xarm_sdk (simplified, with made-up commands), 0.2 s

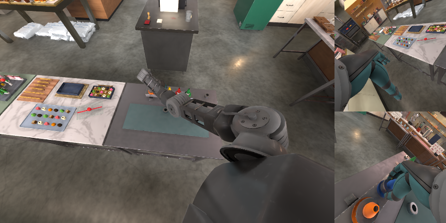R 544 -544 81, 1 -1 -100, -72 -70 0, 37, tips 12 19 124, 24 71 126, 6 71 125, -10 43 56. L 552 293 437, 0 0 -100, -100 0 0, 96, tips 15 12 123, 21 -106 124, 4 -106 125, -12 -107 122. Base. Head -60 62. Camera 192 -55 819, 24 -41 -88, -86 -50 0
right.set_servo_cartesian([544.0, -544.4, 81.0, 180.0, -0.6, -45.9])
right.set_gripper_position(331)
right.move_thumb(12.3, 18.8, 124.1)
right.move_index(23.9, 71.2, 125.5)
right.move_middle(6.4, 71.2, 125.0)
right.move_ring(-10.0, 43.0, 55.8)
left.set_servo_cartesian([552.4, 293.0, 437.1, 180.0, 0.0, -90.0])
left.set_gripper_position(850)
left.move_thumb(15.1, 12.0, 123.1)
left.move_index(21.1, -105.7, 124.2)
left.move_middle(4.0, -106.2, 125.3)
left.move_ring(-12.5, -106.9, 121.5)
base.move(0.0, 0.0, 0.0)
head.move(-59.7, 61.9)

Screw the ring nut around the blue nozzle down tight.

right.set_servo_cartesian([545.7, -545.9, 81.7, 180.0, -0.6, -43.7])
right.set_gripper_position(207)
right.move_thumb(13.9, 24.3, 123.1)
right.move_index(23.4, 68.8, 125.0)
right.move_middle(6.3, 69.2, 124.5)
right.move_ring(-10.0, 43.1, 55.8)
left.set_servo_cartesian([552.8, 292.4, 437.3, 180.0, 0.0, -90.0])
base.move(0.0, -0.1, 0.0)
